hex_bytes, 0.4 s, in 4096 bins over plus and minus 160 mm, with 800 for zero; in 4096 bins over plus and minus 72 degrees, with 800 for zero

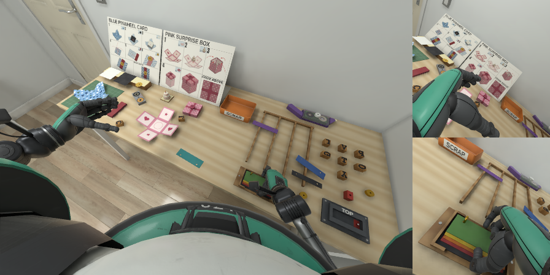R 218 603 176, -16 98 11, 42 -3 90, 28, tips 16 18 106, 16 76 108, 6 45 63, -11 44 56, -22 42 51. L -279 332 303, 88 34 33, 33 4 -94, 96, tips 15 12 123, 21 -106 124, 4 -106 125, -13 -107 122, -28 -104 102. Base. Camera 617, 0 84 55, 100 0 0

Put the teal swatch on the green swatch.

8BF803673800800800B4E8098027FE8008008008007EC84E8027F083E8017F882C800800800800800800000800800800800800800800800800800800800800800800800800800
